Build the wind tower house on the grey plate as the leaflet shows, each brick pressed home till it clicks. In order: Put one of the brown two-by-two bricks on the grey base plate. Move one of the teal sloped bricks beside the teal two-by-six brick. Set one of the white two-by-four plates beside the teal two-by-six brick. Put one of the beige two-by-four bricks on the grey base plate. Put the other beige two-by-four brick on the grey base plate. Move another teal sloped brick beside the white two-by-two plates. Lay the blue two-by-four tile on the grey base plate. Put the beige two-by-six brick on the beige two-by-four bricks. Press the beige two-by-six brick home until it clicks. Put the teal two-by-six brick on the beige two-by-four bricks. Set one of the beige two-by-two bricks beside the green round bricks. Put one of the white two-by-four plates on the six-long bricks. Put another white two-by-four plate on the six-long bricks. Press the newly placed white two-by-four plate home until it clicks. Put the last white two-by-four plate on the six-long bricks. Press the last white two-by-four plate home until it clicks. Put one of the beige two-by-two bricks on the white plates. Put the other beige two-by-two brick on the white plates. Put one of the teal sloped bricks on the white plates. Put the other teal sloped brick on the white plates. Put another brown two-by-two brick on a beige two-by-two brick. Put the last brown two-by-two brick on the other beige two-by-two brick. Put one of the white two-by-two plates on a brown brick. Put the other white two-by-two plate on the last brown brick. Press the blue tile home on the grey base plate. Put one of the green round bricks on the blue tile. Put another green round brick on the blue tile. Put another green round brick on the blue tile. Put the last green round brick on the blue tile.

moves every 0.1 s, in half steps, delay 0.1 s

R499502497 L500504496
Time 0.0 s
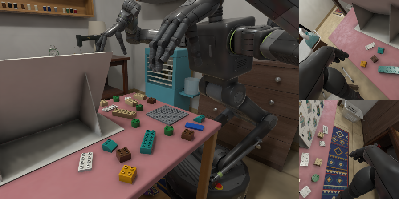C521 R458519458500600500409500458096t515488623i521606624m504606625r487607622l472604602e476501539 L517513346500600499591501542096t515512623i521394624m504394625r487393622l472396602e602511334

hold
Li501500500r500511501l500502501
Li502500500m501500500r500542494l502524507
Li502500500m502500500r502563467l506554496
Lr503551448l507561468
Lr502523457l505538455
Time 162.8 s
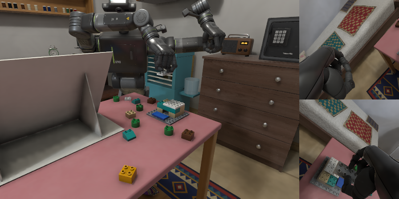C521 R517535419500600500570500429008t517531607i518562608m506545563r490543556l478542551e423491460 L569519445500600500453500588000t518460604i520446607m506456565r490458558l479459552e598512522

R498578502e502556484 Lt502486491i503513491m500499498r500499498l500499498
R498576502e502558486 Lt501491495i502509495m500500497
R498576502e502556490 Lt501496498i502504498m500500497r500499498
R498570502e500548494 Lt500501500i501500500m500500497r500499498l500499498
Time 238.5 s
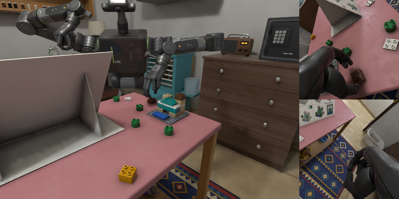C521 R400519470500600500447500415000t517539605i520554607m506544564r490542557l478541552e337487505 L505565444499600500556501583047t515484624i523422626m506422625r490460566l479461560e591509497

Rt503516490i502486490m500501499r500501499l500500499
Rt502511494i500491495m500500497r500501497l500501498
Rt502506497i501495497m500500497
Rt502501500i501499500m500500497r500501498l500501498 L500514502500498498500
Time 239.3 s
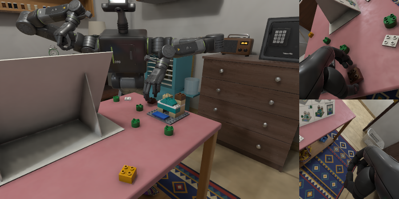C521 R400519470500600500447500415000t517540604i520554607m506545562r490543556l478542550e337487505 L505570444501600500555500584047t515484624i523422626m506422625r490460566l479461560e590511495

Rt502513493i502488493
Rt503518489i503484489m500500501r500500501l500500501
Rt503513492i503488492m500500497r500501497l500501498 Lt500498500i500501500m500501500
Rt502508495i502492495r500501497 Lt500494500i500505500m500505500
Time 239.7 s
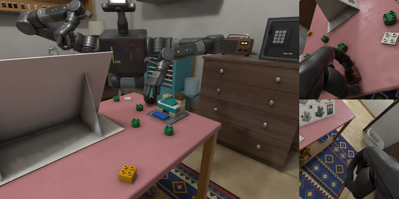C521 R400519470500600500447500415000t517542604i520552606m506544566r490542559l478541554e337487505 L505573444500600500555500584047t515484624i523422626m506422625r490460566l479461560e590512495

Rt501503498i501496498m500500497l500501498
Rt501498500i501501500m500501497r500501498l500501498 Lt500495500i500505500m500505500
Rt501497501i501502501m500501499l500500499 Lt500496500i500505500m500505500
Ri500502501m500500502r500500501l501499501 Lt500496500i500505500m500505500
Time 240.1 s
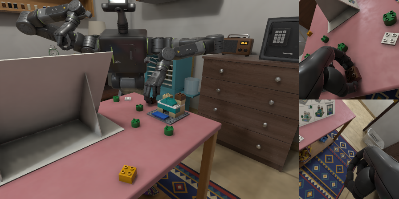C521 R400519470500600500447500415000t517541604i520552606m507545562r490543556l478542551e337487505 L505573444500600500555500584036t515479624i523427626m506427625r490460566l479461560e590512495

Rt500499500m500499505r500499503l501498503 Lt500496500i500505500m500505500
Rt501509495i501492495m500499505r500499504l501499503 Lt500496500i500505500m500505500
Rt502516490i503486490m500500502r500499502 Lt500498499i500502499m500502499
Rt503516490i503485489m500500499r500500499l500501499 Lt501483496i499508498m499507497r500499498l500499498
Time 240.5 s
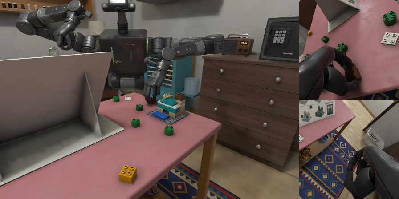C521 R400519470500600500447500415000t518541604i521552606m507544566r490542559l479541553e337487505 L505572444500600500555500584029t515476625i524433626m506432626r490460566l479461560e590512495

Rt502511494i501490494m500500497r500501497l500501498 Lt503470489i498513495m499513494r500500497l501500497
Rt502506497i502494497m500500497 Lt504463485i498517494m499516493r500500497l501500497
Rt501501499i501499499m500500497r499501498l500501498 Lt504465486r500500497l501500497
Rt501497501i500502501m500501497r499501498 Li498519494m500517493r500500497
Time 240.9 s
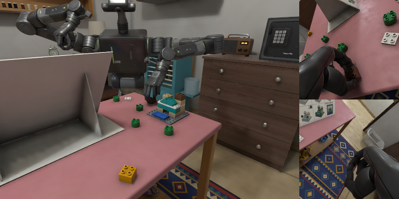C521 R400519470500600500447500415000t517542604i522551606m507544563r490543556l478542551e337487505 L505572444500600500555500584025t515473624i523433625m506433625r490460563l479461557e590512495

Ri498503501m500501500r499500500l501500500 Lr500500497l500500498
Rt500498501m500500503r500499502l501499502 Lr500500497l500500498
Rt500505498i500496498m500499505r500498504l501498503
Rt502513493i502488493r500499503 Li498518494r500499498l500499498
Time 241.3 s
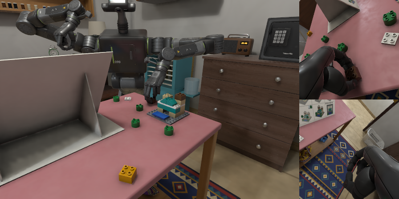C521 R400519470500600500447500415000t518539605i520554607m507545564r490542557l479542552e337487505 L505572444500600500555500584025t515474624i524433625m507433625r491460559l479461554e590512495

Rt503518489i503484489m500500501r500500501 L500496502
Rt502513492i503488492m500500497r500501497l500501498 L500478500
Rt502508495i503492495r500501497 L504454496500502500500r499499498l500499499
Rt501503498i502496498m500500497 L514430484500504500500
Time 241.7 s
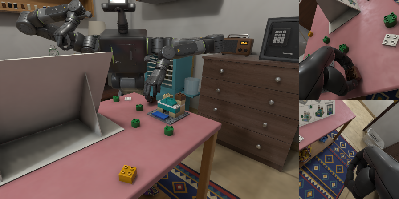C521 R400519470500600500447500415000t517542604i519552606m507544565r490542558l478541553e337487505 L505571444500600500555500584025t515474624i524433625m507433625r491459558l479460553e590512495

Rt501498500i501501500m500501497r500501498l500501498 L525416467500510500500
Rt500497501i500502501m500501499l500501499 L541422449500516500500r500498499l500499499e504474516
Ri499502501m500500502r500500501l501500501 L554438433500520500500
Rt500499500m500499504r500499503l501499503 L562454422500520500500
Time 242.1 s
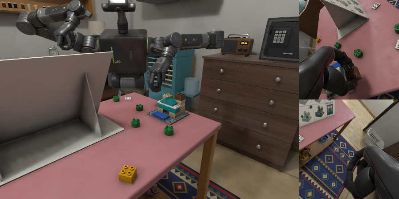C521 R400519470500600500447500415000t517540605i520554607m507545562r490543555l478542550e337487505 L511554436500600500561500579025t515474624i524433625m507433625r490458556l478458551e591507498

Rt501509495i502492495m500499505r500499504l501498503 L556476431500520500500
Rt502516490i503486490m500500502r500499502 L539504451500514500500
Rt503516490i502485489m500501499r500501499l500500499 L523522473498508500500
Rt502511494i499491495m500500497r500501497l500501498 L508518492
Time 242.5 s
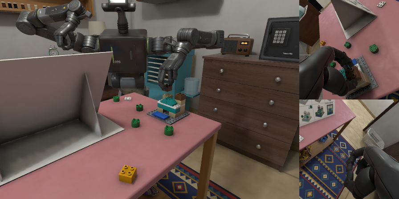C521 R400519470500600500447500415000t517542604i521551605m507544566r490542559l479540553e337487505 L521550423500600500570500571025t515474624i524433625m507433625r490457556l478458551e591507497

Rt502506497i501495497m500500497
Rt502501499i501499499m500500497r500501498l500501498 L500502502500500498500
Rt502497501i500503501m500501497r500501498l500501498
Rt501497501m500501500r499500500l501500500
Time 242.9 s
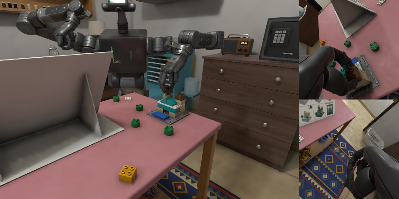C521 R400519470500600500447500415000t517542604i521552606m507545562r490543556l478542551e337487505 L522552422500600500571500571025t515474624i524433625m507433625r490457556l478458551e591508497

Rm500500503r500499502l501499502 L498506502t505465485
Rt501504498i501496498m500499505r500498504l501499504 L498512502502498500500
Rt502513493i502488493r500499503 L500516502502496500500
Rt503518489i503484489m500500501r500500501l500500501 L500514500
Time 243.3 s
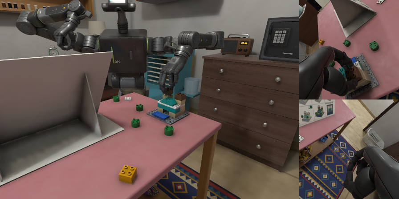C521 R400519470500600500447500415000t518541604i521553606m507544565r490542558l479541553e337487505 L522554422501600501570499571025t516473624i524433625m507433625r490457556l478458551e591508497

Rt502513492i502488492m500500497r500501497l500501498 L500510502
Rt502508495i503492495r500501497
Rt501503498i502496498m500500497l500501498
Rt501498500i501501500m500501497r500501498l500501498
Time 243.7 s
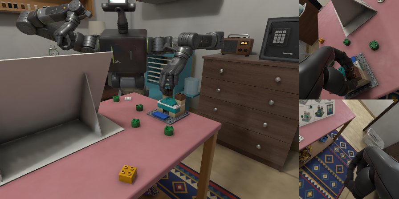C521 R400519470500600500447500415000t517542604i519552606m507544563r490543557l478542552e337487505 L522554422500600501569499572025t515473624i524433625m507433625r490457556l478458551e591508497

Rt500497501i500502501m500501499l500500499
Ri499502501m500500502r500500501l501499501 L500508502
Rt500499500m500499505r500499503l501498503 L500514502
Rt501508495i502492495m500499505r500499504l501499503 L500522502
